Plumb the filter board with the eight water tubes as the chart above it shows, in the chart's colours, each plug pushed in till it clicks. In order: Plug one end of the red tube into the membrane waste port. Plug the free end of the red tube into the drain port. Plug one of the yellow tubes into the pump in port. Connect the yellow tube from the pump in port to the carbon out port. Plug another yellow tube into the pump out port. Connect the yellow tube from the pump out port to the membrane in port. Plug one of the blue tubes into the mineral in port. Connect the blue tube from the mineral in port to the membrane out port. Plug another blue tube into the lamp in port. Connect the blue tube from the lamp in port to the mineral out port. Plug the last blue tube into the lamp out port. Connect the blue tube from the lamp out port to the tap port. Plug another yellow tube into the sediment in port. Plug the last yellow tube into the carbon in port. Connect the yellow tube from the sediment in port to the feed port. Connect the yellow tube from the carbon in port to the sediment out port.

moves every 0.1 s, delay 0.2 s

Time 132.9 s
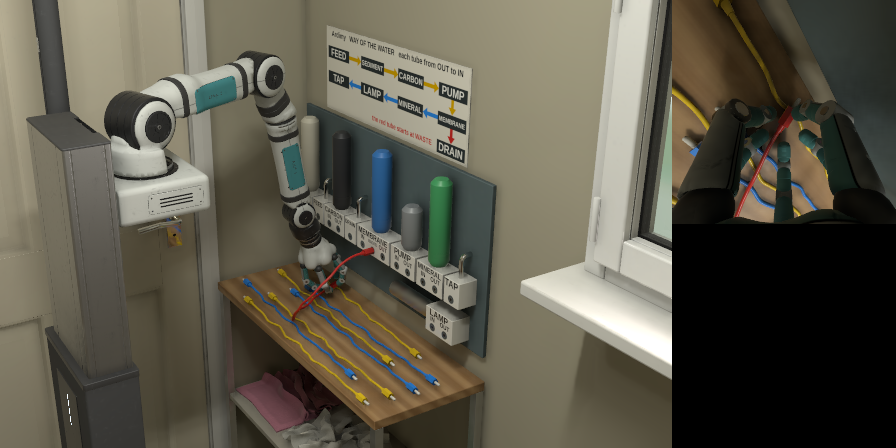C522 R501779835531592525556504417040t500472647i527492647m516523647r483523646l474491647e460625794

R502503502498500502500
R500501501499500502500
R499501499
hold
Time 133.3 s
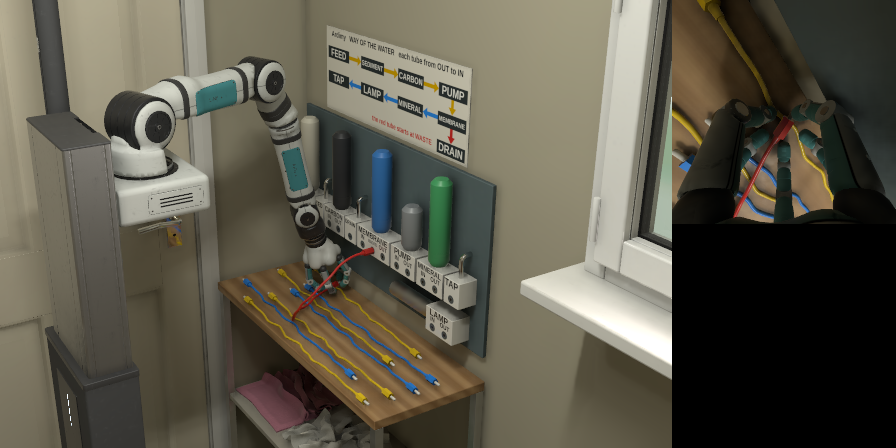C522 R503781837528593522556502417040t500472647i527492647m516523647r483523646l474491646e460628795

hold
Rl498500501
Rt500502500i498501500m499498500r501499500l500500501
Rt500505500i495502500m497496500r503496500l503501501
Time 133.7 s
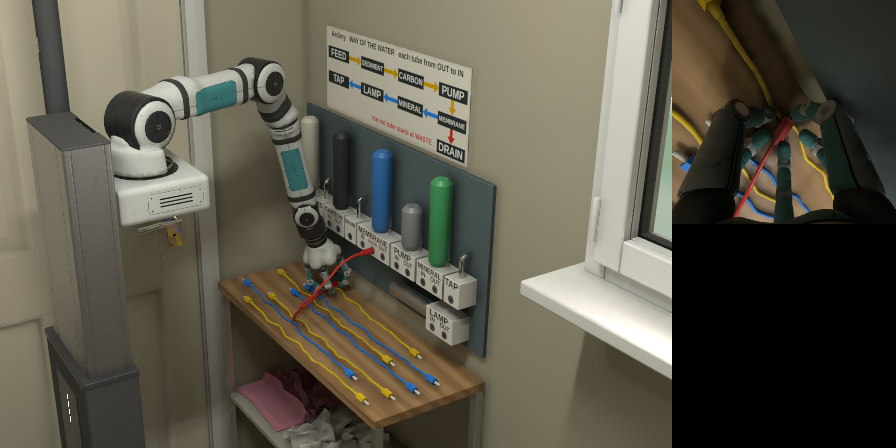C522 R503781837528594521556503417040t500472647i527492647m516523647r483523646l475492646e460628795

Rt500505500i495502500m497496500r505493500l504501501
Rt500505500i494502500m497496500r503496500l504501500
Rt500505500i494502500m497496500r503496500l505502500
Rt500504498i493502497m497495498r503496498l505502498
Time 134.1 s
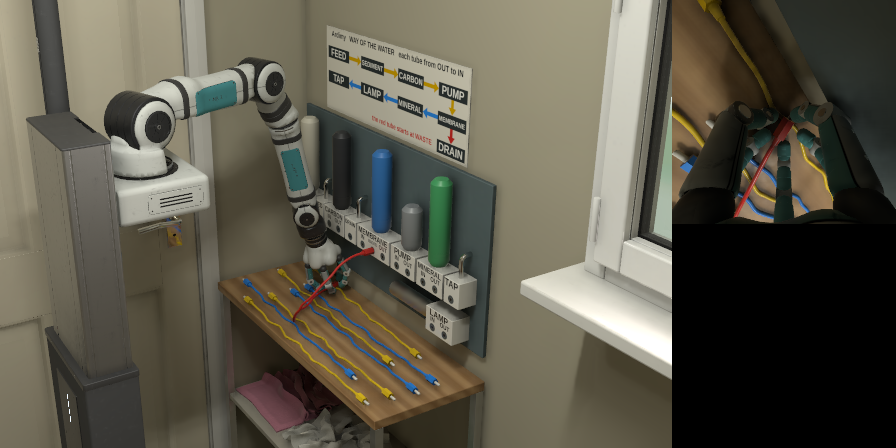C522 R503781837528594521556503417032t500476647i524493647m514520647r486520647l477492647e460628795

Rt500513493i481506489m489485490r511485490l517506490
Rt500515491i477507485m487482486r514481486l521507486
Ri480506487l520507488
Ri482506488m492487491r509484489l517509489
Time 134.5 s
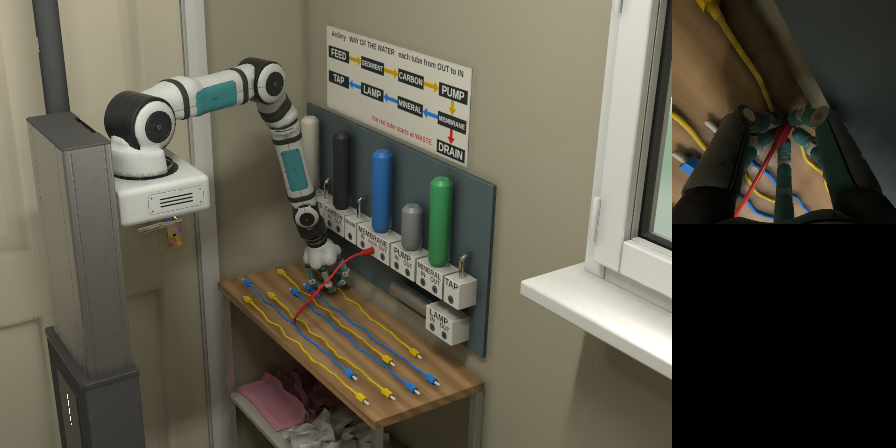C522 R503781837528594521556502417018t500483644i518495645m509513644r490515645l483494645e460628795

Rt500510494i481506487l518510488
Rt500511494i480506487m491486490r510483488l518510487
Rt500512493i479507486m491485489r510482487l519511486
Ri478507485m490484488r511481486l520511485
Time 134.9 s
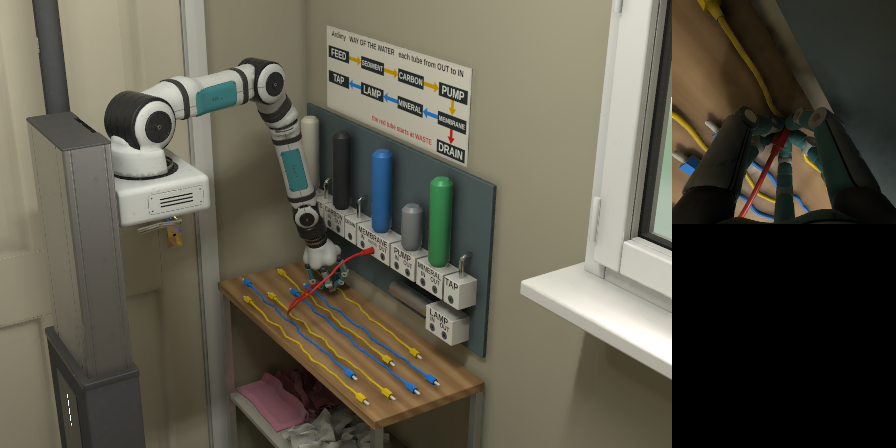C522 R503781837528594521556502417011t500487643i515496644m507511642r492513643l486493644e460628795

hold
Rt500511493i480506486m492485489r510482487l519511486
Rt500510494i481506487m492486490r509483488l518511487
hold
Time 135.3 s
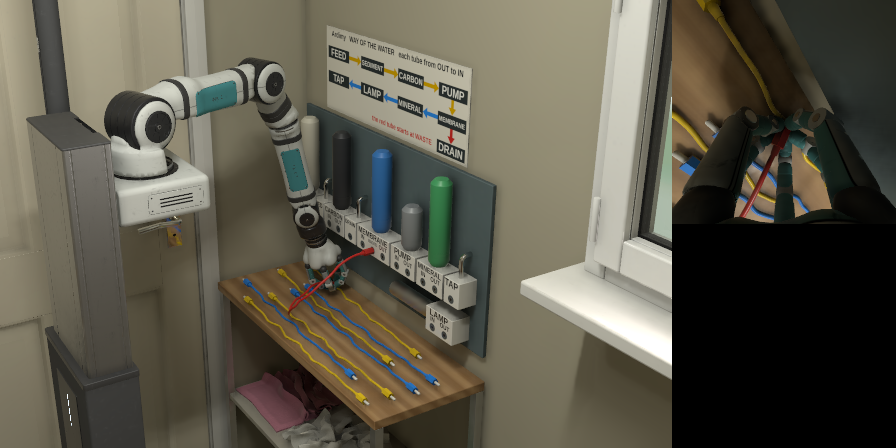C522 R503781837528594521556502417011t500487643i514496644m507511642r492513643l486494644e460628795

R499499497i481506488m493486491r508483489l517511488
hold
hold
hold
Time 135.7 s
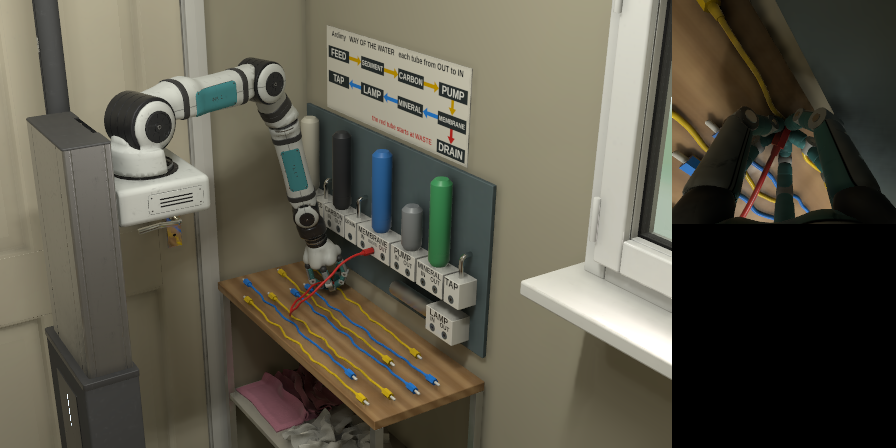C522 R503781837528594521556502417011t500487643i515496644m507511642r492513644l486494644e460628795

Rt500517489i472509478m487478482r514475479l526514478
R499498498t500519486i469510474m485476478r516472475l529515474
R499497498t500519486i469510473m485475478
R500496498501500499500t500520486i469510473m485475477r516471474l530516473
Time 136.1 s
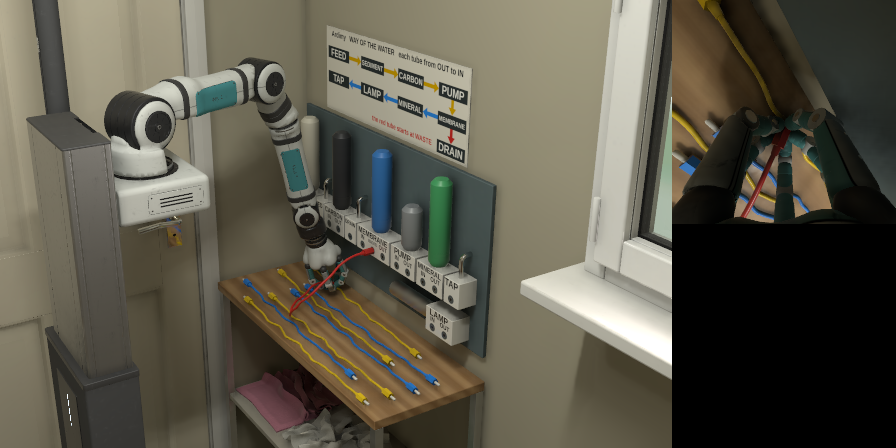C522 R503781837528594521556502417010t500487643i514496644m507510642r493513643l486494644e460628795

R500495497502500498500t500520486i468510472m485475476r516471473l530516472
R498494496502500498500t500521485i467511471m484474475r517470472l531517471
R497494495503500498500t500521484i467511470m484473474r517470471l532517470
R495494493503500498500i466511469r517469470l532517469
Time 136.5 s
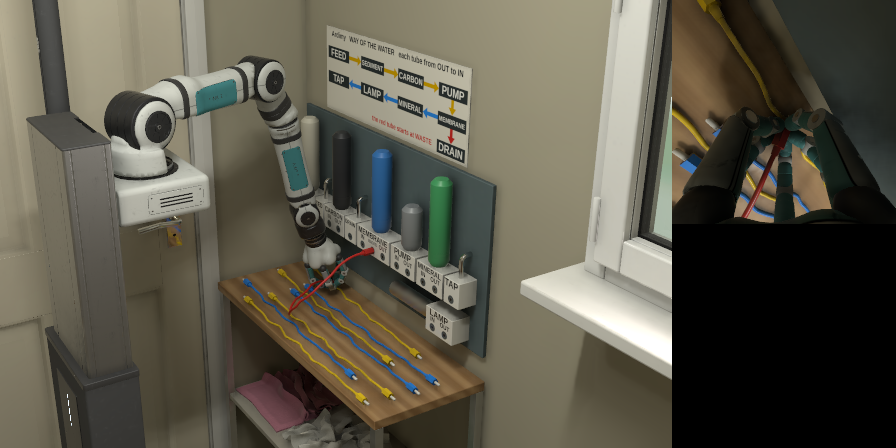C522 R503780837530593523556503417010t500488642i514496644m507510642r493513643l487494643e460627795

R492495489503499497500
R489494486504499497500
R486490482504501497500
R485486478503503498500
